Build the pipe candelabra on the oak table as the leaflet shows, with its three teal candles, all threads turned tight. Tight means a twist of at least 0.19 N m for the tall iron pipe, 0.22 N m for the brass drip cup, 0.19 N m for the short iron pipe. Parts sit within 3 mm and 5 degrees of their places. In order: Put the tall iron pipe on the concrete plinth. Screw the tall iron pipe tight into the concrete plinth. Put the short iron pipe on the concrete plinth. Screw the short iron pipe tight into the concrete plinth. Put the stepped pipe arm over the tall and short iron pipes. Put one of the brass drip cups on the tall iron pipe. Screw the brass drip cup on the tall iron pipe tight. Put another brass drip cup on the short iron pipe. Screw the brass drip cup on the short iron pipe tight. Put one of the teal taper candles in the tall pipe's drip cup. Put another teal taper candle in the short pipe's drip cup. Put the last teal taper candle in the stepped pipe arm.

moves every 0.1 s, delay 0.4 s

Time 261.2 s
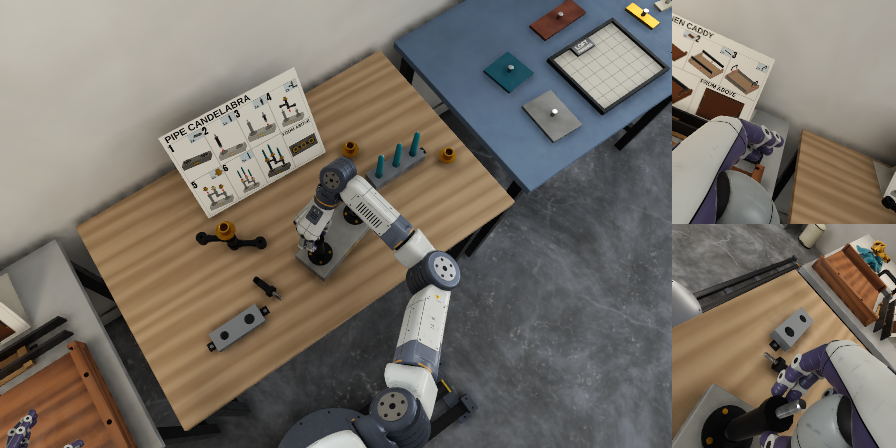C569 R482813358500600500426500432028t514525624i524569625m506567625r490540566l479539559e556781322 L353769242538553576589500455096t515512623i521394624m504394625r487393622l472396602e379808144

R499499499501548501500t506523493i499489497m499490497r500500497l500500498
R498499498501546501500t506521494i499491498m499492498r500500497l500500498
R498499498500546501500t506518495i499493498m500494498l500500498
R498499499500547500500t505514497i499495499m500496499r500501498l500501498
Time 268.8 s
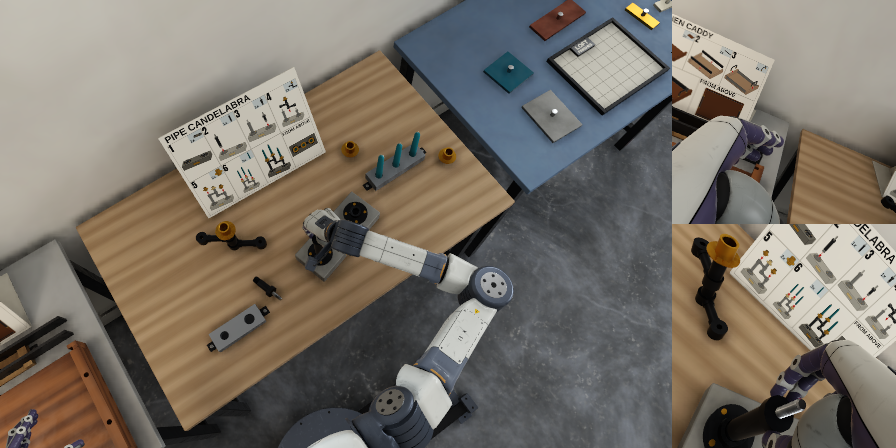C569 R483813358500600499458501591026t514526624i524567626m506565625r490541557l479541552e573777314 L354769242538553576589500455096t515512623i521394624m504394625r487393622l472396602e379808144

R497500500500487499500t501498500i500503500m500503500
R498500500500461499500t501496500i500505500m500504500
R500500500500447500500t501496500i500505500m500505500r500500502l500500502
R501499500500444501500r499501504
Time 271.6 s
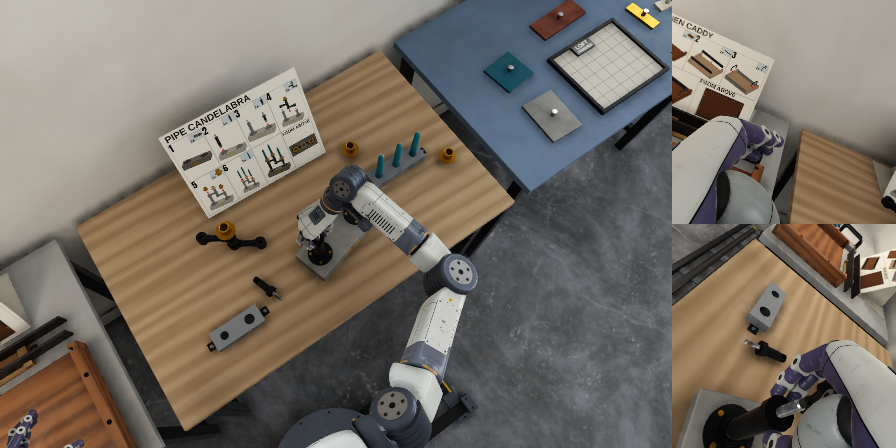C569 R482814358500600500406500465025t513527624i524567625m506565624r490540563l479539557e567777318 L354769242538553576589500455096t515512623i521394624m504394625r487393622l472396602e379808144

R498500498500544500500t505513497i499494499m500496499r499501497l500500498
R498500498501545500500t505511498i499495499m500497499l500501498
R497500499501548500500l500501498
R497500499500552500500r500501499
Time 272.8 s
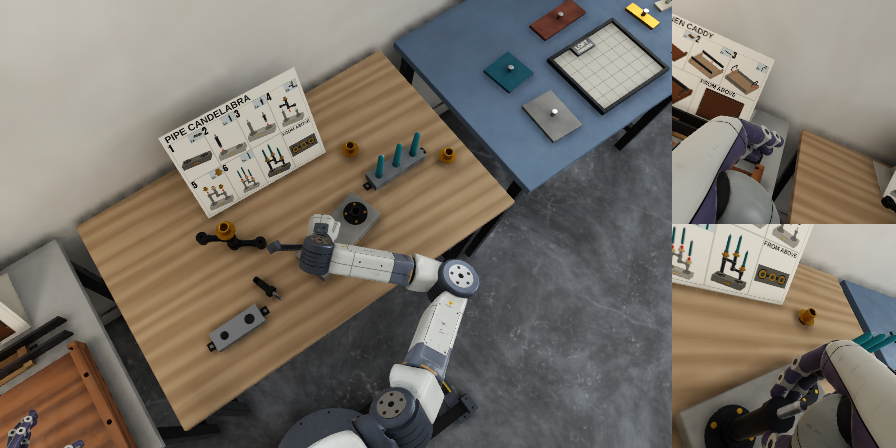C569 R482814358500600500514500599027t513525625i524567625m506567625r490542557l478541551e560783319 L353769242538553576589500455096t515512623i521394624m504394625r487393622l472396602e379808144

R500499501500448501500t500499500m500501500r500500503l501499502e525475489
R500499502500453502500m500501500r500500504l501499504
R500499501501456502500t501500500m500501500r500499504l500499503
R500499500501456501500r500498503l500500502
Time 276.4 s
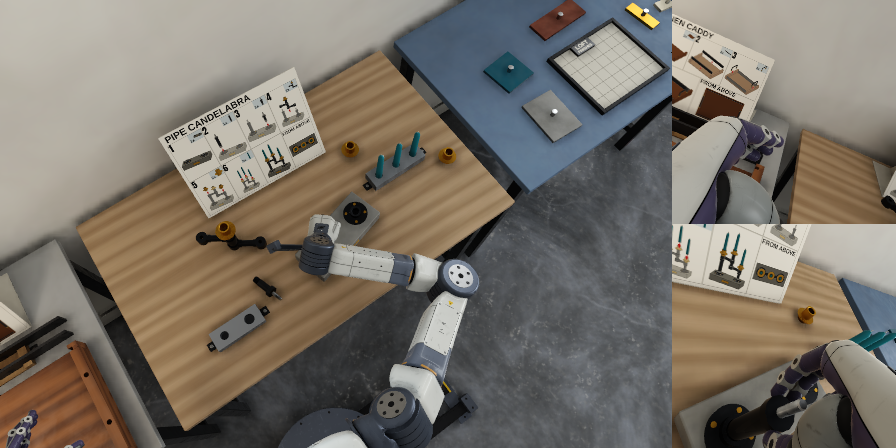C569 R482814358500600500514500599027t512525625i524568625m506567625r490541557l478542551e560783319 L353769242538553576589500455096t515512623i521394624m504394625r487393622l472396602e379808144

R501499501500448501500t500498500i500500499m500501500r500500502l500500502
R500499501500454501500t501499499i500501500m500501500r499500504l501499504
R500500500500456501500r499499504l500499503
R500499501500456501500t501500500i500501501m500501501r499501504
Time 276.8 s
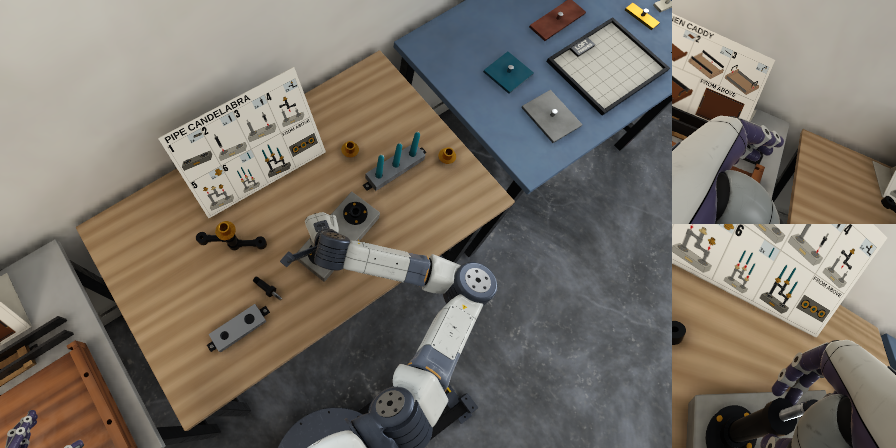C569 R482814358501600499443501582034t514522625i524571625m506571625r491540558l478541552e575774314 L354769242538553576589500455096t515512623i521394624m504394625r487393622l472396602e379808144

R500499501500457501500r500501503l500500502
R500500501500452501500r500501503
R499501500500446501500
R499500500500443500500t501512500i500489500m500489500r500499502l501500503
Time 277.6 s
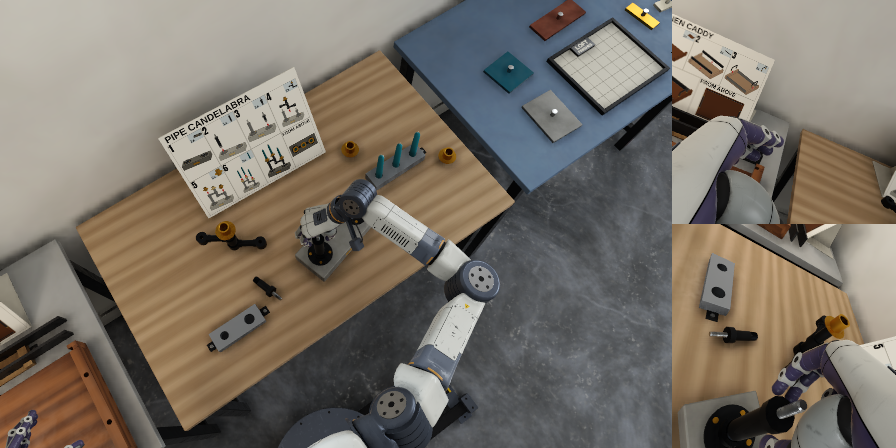C569 R482814358499600500406500465036t515521624i524572626m506572626r490541565l478540557e563778320 L354769242538553576589500455096t515512623i521394624m504394625r487393622l472396602e379808144

R501500499t502533488i498483495m500485494
Rt503534487i498482494m499485494r500500497l500500497
R500500500500511499500m499485494r500500497
R500500500500531499500r500500497l501501498
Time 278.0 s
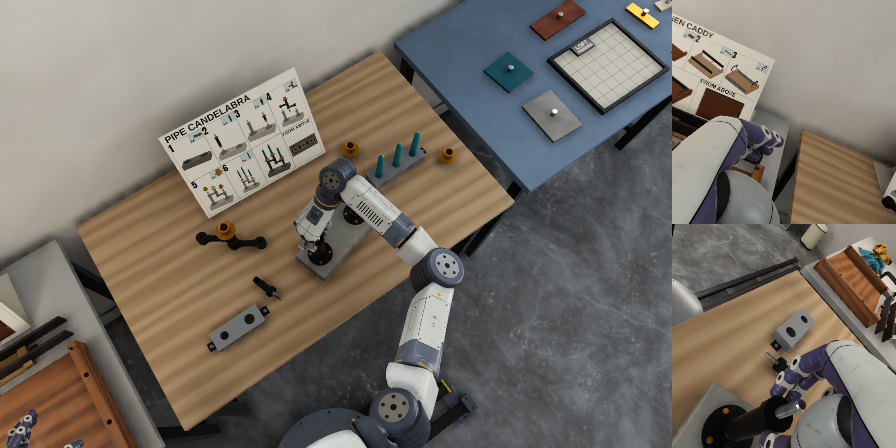C569 R482814358499600500437500422026t516525625i524567626m506566625r490540566l479540559e551778324 L353769242538553576589500455096t515512623i521394624m504394625r487393622l472396602e379808144

R501500499500545500500r500500497l501501498
R501500499500550501500r500500497l500501498
R500500499500551500500e542484481
R500500499500549500500t506533487r500501497l500500498
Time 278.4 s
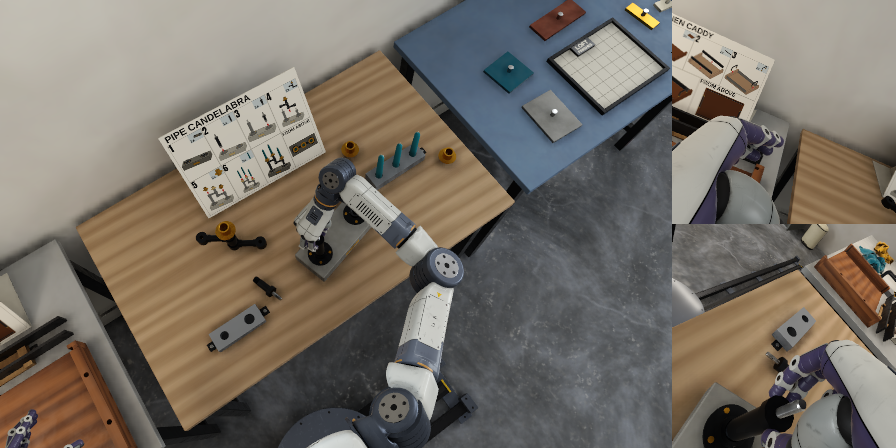C569 R482814358501600500422501437024t514526624i525566625m506564625r490540562l479540556e556778323 L353769242538553576589500455096t515512623i521394624m504394625r487393622l472396602e379808144

R500500499501548501500
R499500499501546501500t507533487l500501498
R499500499500544500500
R499500499500545500500r499501499e499507499
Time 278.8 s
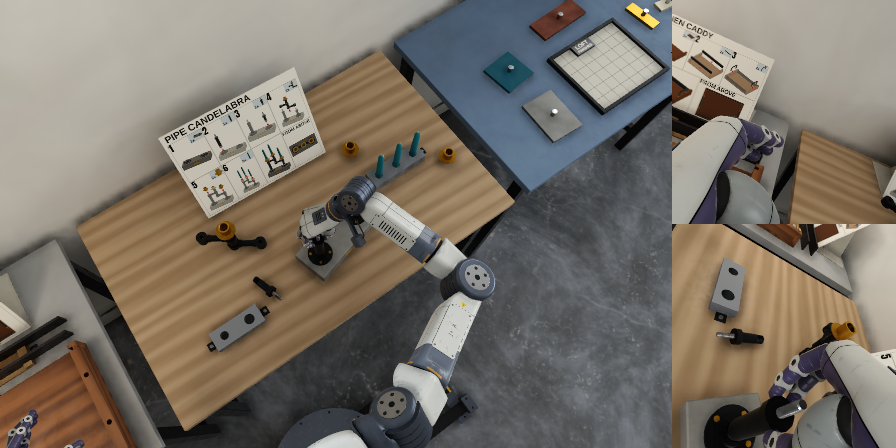C569 R482814358501600500400501496024t513526624i525566625m505565625r490540559l479541554e573773315 L354769242538553576589500455096t515512623i521394624m504394625r487393622l472396602e379808144

R498500499500548500500
R498499499500550500500
R498499500501551500500
R498500500501551499500e461523517
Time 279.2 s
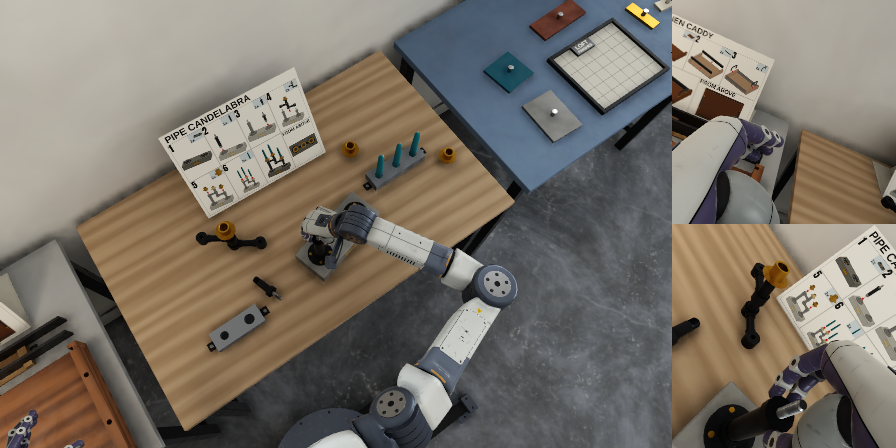C569 R482814358500600499425501566024t513527624i525566625m505565625r490541557l478542552e577771312 L354769242538553576589500455096t515512623i521394624m504394625r487393622l472396602e379808144

R498499500500548499500t512533487r500501499
R499499500500531499500
R500499500500512499500t518531488i495485495
R500498500
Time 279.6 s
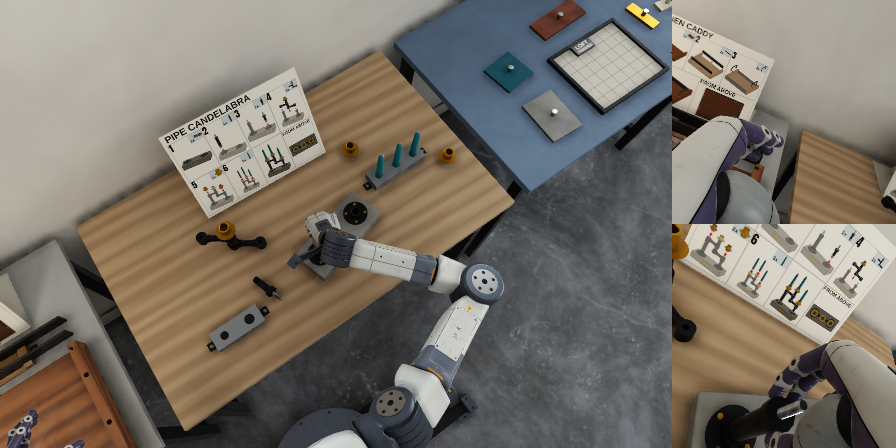C569 R482814358499600500479500598023t509527624i526565625m506566625r490542556l478542551e566780317 L354769242538553576589500455096t515512623i521394624m504394625r487393622l472396602e379808144

Rt520530489
Rt514523493i497488496m500488495
Rt506508499i499496499m500496499
R499499500500502500500t500499500i501501500m500501500
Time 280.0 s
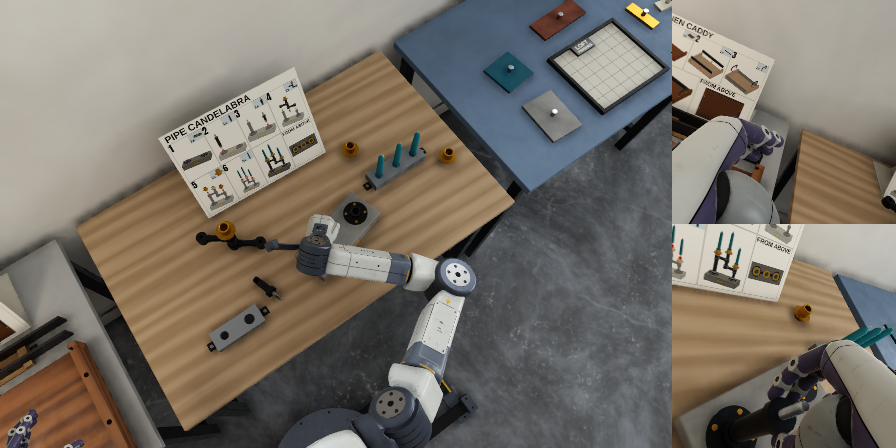C569 R482814358500600500515500599022t506528623i525565625m506566625r490543556l478542551e559783319 L354769242538553576589500455096t515512623i521394624m504394625r487393622l472396602e379808144

Rt500497500i501503500m500503500
Rt500496500i500505500m500505500
Rt505489500i500511500m500512500r500500503l501498503
Rt507491501i499509500r500499504l500499503
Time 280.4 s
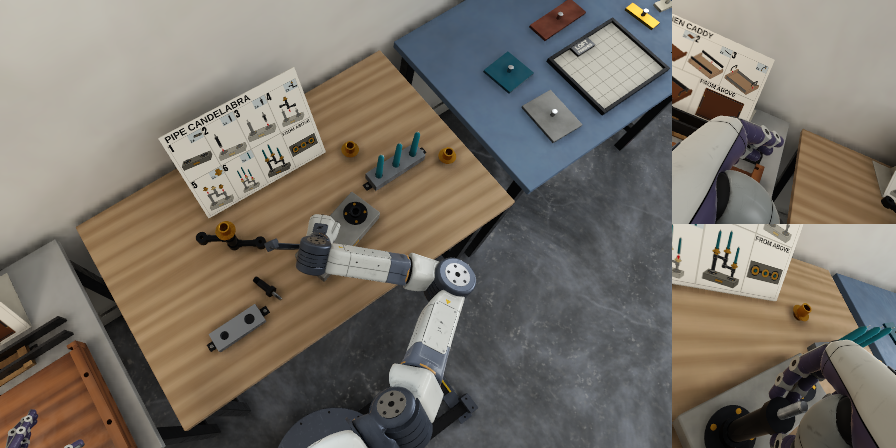C569 R482814358500600500516500599026t505526624i525566626m506567626r490543556l478542551e559783319 L354769242538553576589500455096t515512623i521394624m504394625r487393622l472396602e379808144

Rt507495501i499505500m500504500r500498507l501498505
R500500500r500499504l500499503
R500492500t503501500r500501504l500500503
R500479500r500500502l500500502
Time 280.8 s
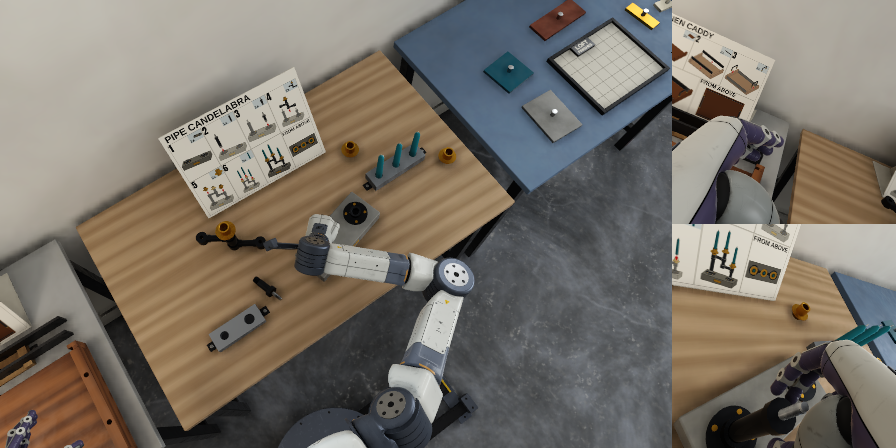C569 R482814358500600500516500599044t510517624i525576626m506577626r490542558l478540554e559783320 L353769242538553576589500455096t515512623i521394624m504394625r487393622l472396602e379808144

R499464500t501505499i499498499m500498499r500499503l501499503e496488507
R499453499501502501500t501510499i499495500m500496499r500499501l501499501e492482510
R496448497501504503500t500503500i499498500m500498500r500499501l501500501e489476512
R490451492501506504500t501508499i500495500m500495499r500500499l500501498e487471513
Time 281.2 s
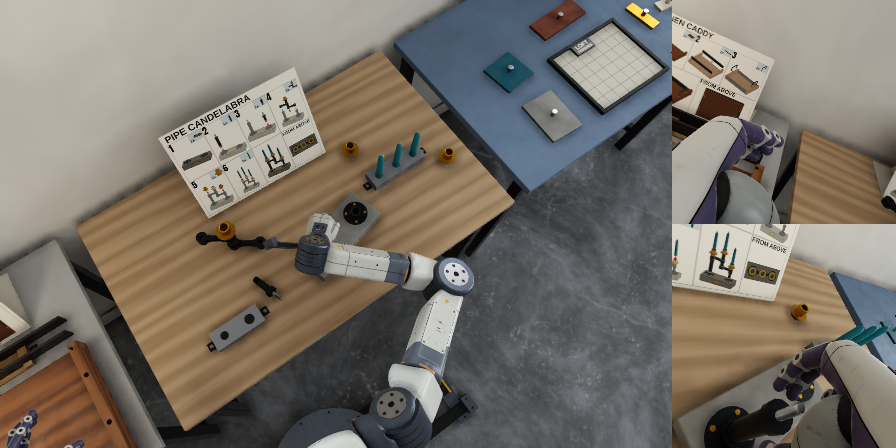C569 R482810358500600500516500599044t515517624i524577626m506576626r490542564l478540558e558782320 L353769242538553576589500455096t515512623i521394624m504394625r487393622l472396602e379808144

R482458487501507505500t500496500i500501500m500501500r500500501l500500501e485457514
R471467478501508506500l500500501e480447514
R462480471501509506500e472450512 Le499499500
R459499468501508506500t500497501e465467509 Le500499500
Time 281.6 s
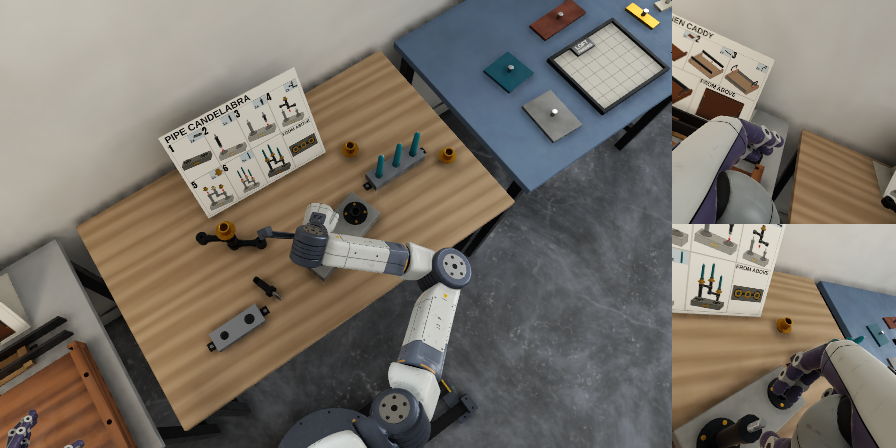C569 R480789356496600501521499598034t515524624i523573625m506573625r490540565l479539559e553772325 L354769242538553576589500455096t515512623i521394624m504394625r487393622l472396602e379808144

R460517470502508506500e464482507 Le500499500
R469536477502508506500e471491504
R478549483502509506500e477490502
R485555487502509506500e480491501
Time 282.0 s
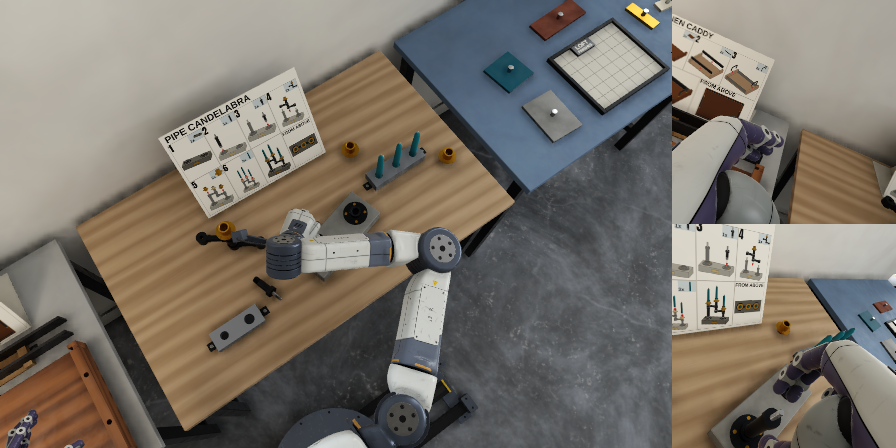C569 R462782343487599505535500594040t515519624i523574625m506574625r490540566l479539560e542753330 L353769242538553576589500455096t515512623i521394624m504394625r487393622l472396602e379808144

R488556489502508506500e479505501
R489557490503508506500e479522502
R489557491503508506500e478531500
R490556493503508505500e480538498
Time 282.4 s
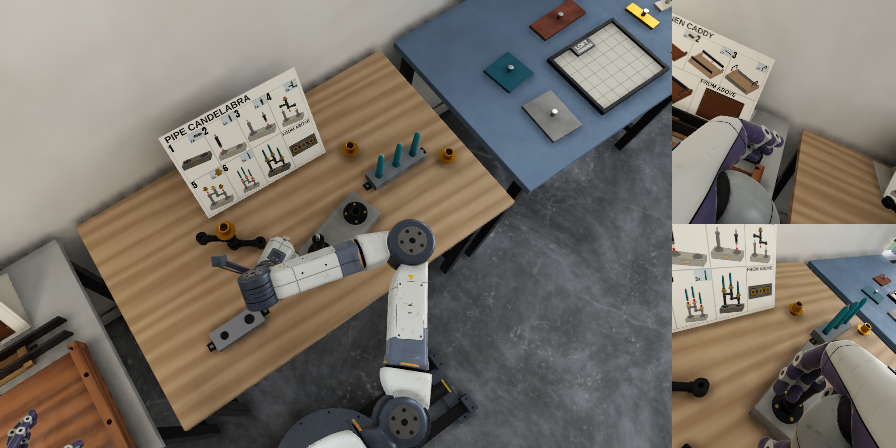C569 R454800337480597511545499589040t515519625i523574625m506574625r490540566l479539560e531749332 L354769242538553576589500455096t515512623i521394624m504394625r487393622l472396602e379808144

R491552494503508505500
R492542497502506504500
R493530500501503502500
R496515500
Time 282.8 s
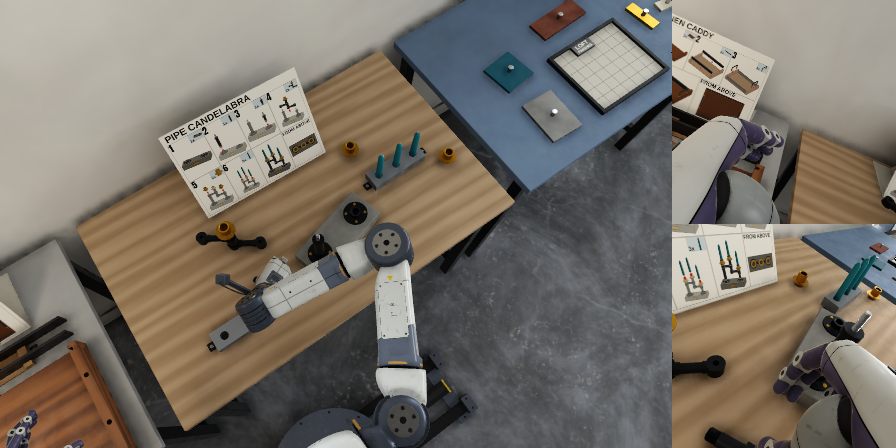C569 R448827333474595519557500582040t515519625i523574625m506574625r490540566l479539560e521761332 L353769242538553576589500455096t515512623i521394624m504394625r487393622l472396602e379808144

R499504500
hold
hold
R497510502500501500500
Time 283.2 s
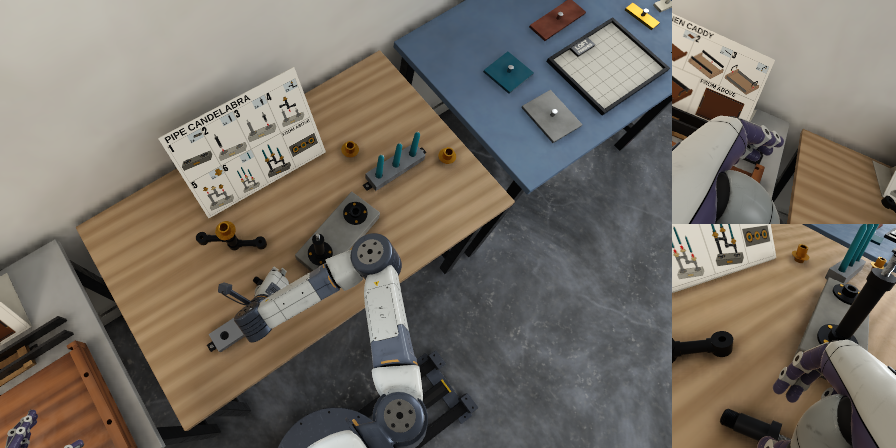C569 R446838333472594521561500579040t515519625i523574625m506574625r490540566l479539560e517771330 L353769242538553576589500455096t515512623i521394624m504394625r487393622l472396602e379808144

R494521504500502500500
R493525505
R493523506t500506500i500495500m500496501e491510496
R495521505e492507497
R495517504500500500500t500506500i500495500m500495500
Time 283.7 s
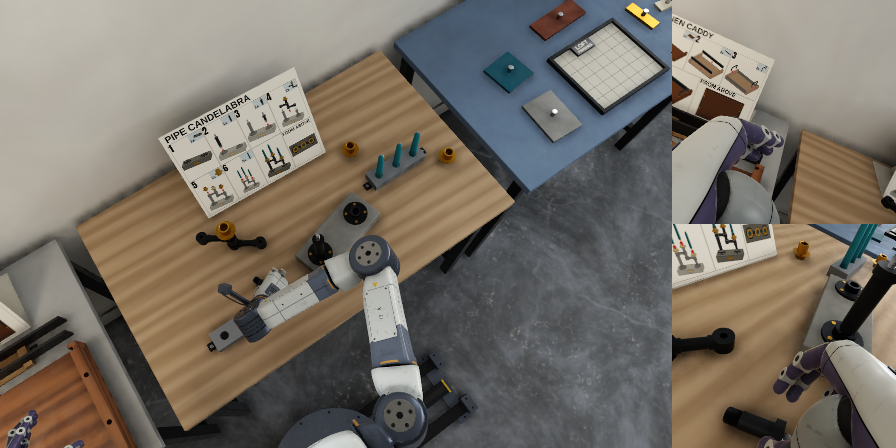C569 R444842334472594522562500579040t515519625i523574625m506574625r490540566l479539560e515773329 L354769242538553576589500455096t515512623i521394624m504394625r487393622l472396602e379808144

R497510502t500505500i500495500m500494500
Rt500505500i500495500m500494500
Rt500505500i500495500m500495500
Rt500505500i500495500m500494500
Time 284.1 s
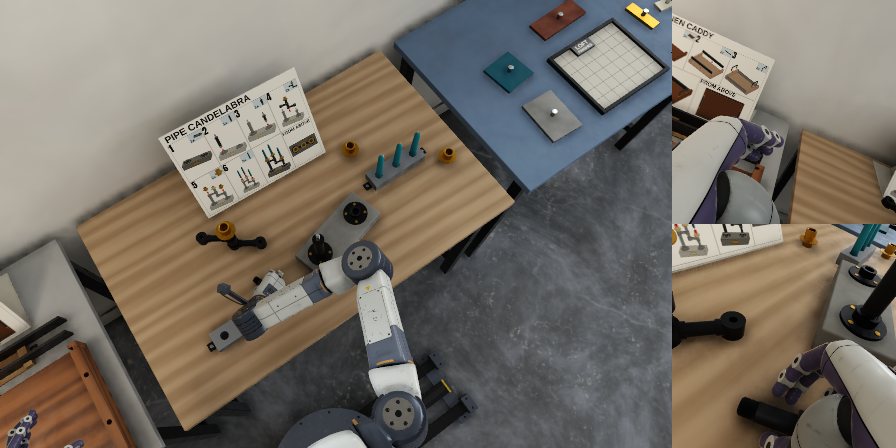C569 R442851336473594522562500578030t515525625i523569625m506570626r490540566l479539560e512777328 L354769242538553576589500455096t515512623i521394624m504394625r487393622l472396602e379808144

Rt500505500i500495500m500494500
Rt500500499i500499500m500494500
R500501500t500508498i500497499m500497499
Rt502521493i499492497m500493496r500500498l500500498
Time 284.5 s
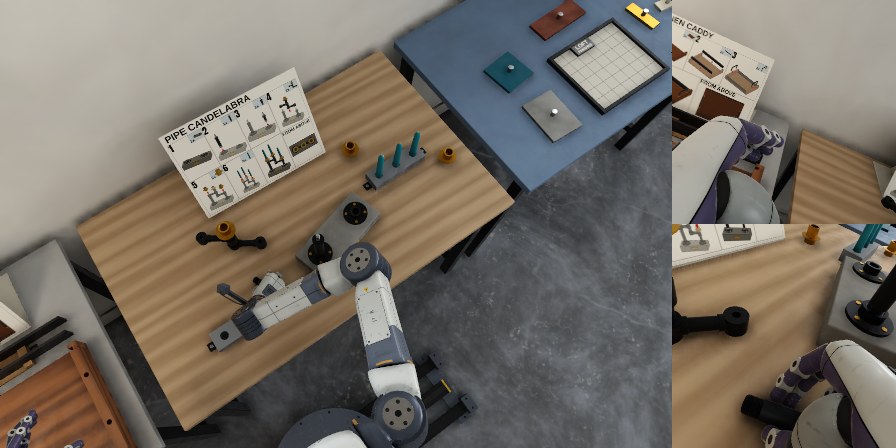C569 R442852336473594522562500578019t515530625i523564626m506564626r490540566l479539560e512777328 L354769242538553576589500455096t515512623i521394624m504394625r487393622l472396602e379808144

R500498500t503531488i498486495m500488493r500500497l501500497
R500485500t503532486i498485494m499486492
R500470502499498499500i497484494m499485493r500500497l501501497
R501461509496489494500r500500497e511471508
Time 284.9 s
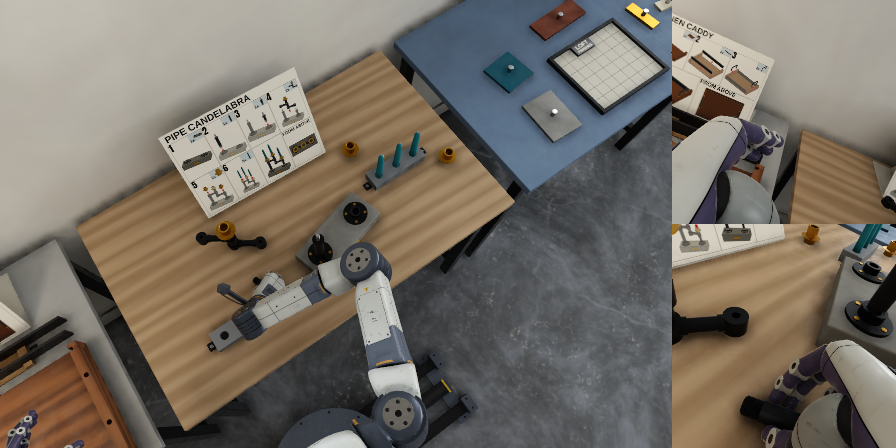C569 R442852336473594522562500578016t515531625i524562625m506561626r490540566l479539559e512778328 L354769242538553576589500455096t515512623i521394624m504394625r487393622l472396602e379808144

R503457517493481489500l500500498e516462509
R504458525492477485500t504530487r500500497l500500498e517462507
R504460530493475484500e518464505
R505463533495475484500r500501497l500501498e515468503
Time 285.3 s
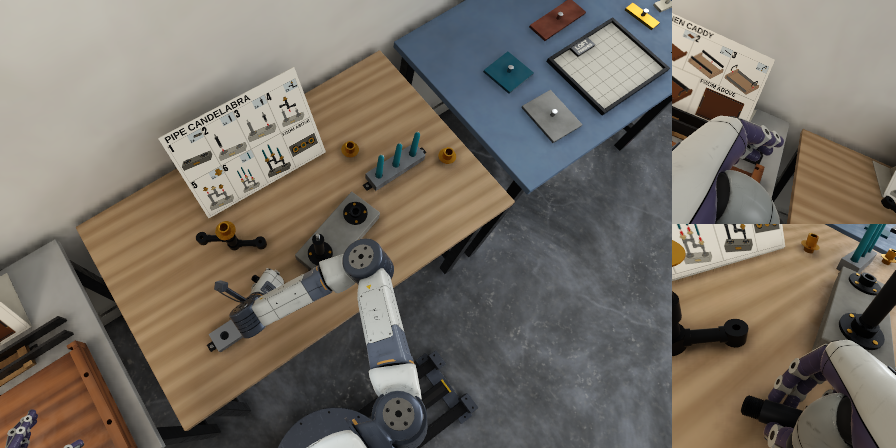C569 R442841337475595517557500582014t515532624i523562625m506561625r490540562l479540555e514771330 L353769242538553576589500455096t515512623i521394624m504394625r487393622l472396602e379808144

R506466534496475483500e513474501
R508467535498475483500e511476500
R511471534500475483500r500501498l500501498e510477499
R515474535501475483500
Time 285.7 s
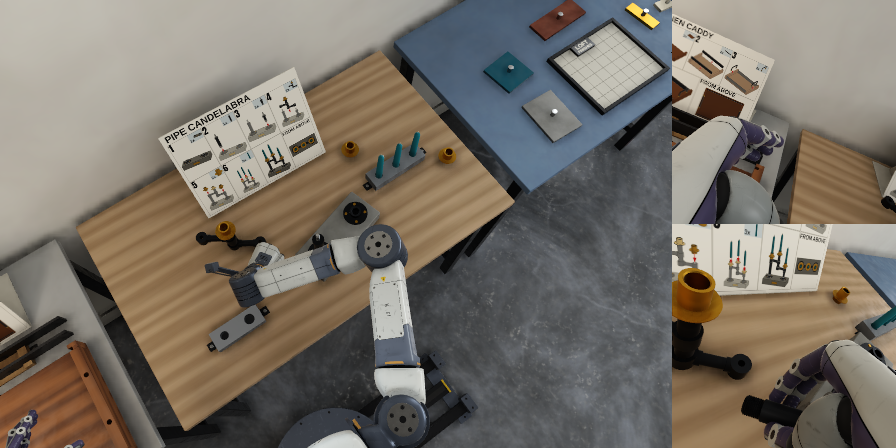C569 R445825349494600502524500597014t515532624i523562625m506561625r490540559l479540553e522756332 L354769242538552576589500455096t515512623i521394624m504394625r487393622l472396602e378808144

R519476535502475483500
R525482534505475483500t505530487r499502499
R530490531506475484500
R535496528507475484500e531494496
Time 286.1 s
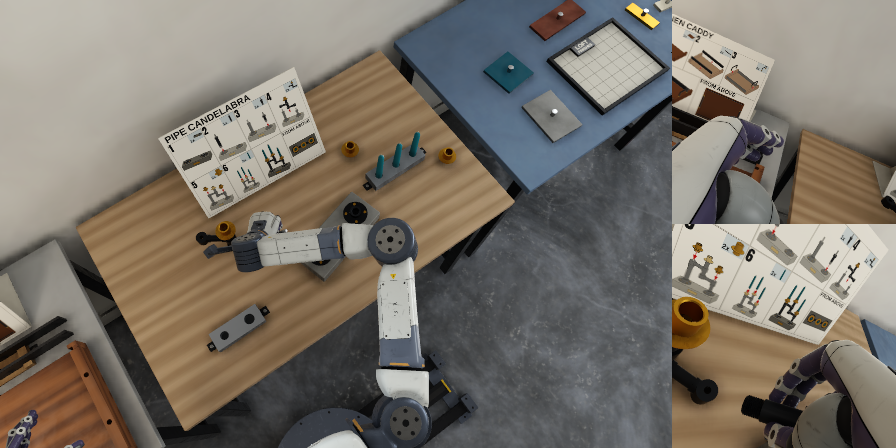C569 R450812364519598502487500599014t515532624i523562625m506561625r490542556l478542551e526746332 L354769242538553576589500455096t515512623i521394624m504394625r487393622l472396602e379808144

R538501524509475485500e536496494
R540506519511475486500e541502492
R543511515511476487500e546507489
R545514511512476489500e550511485
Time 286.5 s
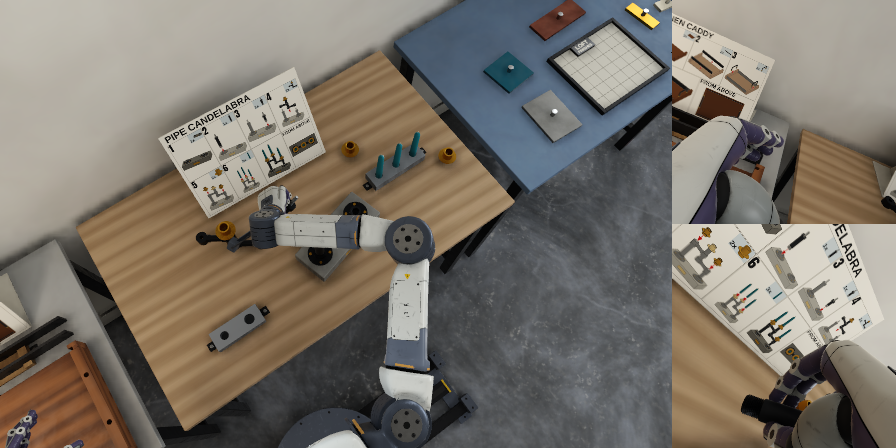C569 R463806379538590521452500588014t516532624i523562625m506561625r490543555l478542551e536743331 L353769242538553576589500455096t515512623i521394624m504394625r487393622l472396602e379808144

R547517506513475490500e555514479
R547521500515475491500e558522473
R545522497515475492500e555526469
R543524497516476493500
